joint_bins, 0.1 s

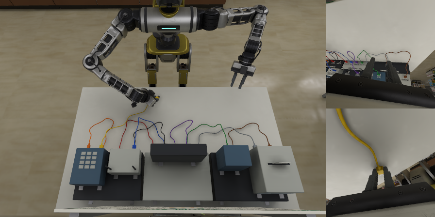R joints 68 41 -91 99 106 -69 -81, 350 -79 818, -37 43 -82, -76 -65 0, 17. L joints 108 110 -105 134 84 -60 5, 358 367 977, 56 -20 -80, 34 94 1, 33. Torso joints 393. Base. Camera 934 -17 1864, -44 -1 -90, 0 100 -1

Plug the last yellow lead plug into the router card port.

131 134 131 133 129 130 140 0 128 128 128 128 128 128 128 76 128 128 128 128
